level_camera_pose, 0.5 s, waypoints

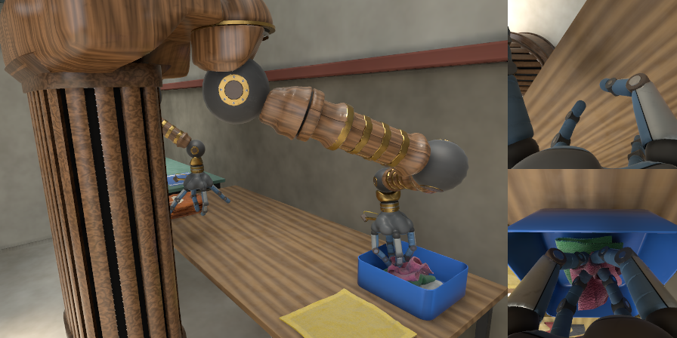R 459 573 1041, 10 98 -15, 98 -13 -16, 17, tips 0 -20 179, 16 -7 176, 6 16 176, -13 3 174. L -264 510 1464, 0 100 0, -52 0 85, 44, tips 0 32 179, 146 0 157, 0 -32 179, -144 0 159. Base. Camera 649, -1 22 98, 100 4 0
R615643510510598485598487484017t500500500i500500500m500500500r500500500 L434627616500600500448500585044t500500500i500500500m500500500r500500500 B500500500

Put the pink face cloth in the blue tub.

R614645511508599488598490483002t500520488i476507485m494476485r520497487 Lr498500498
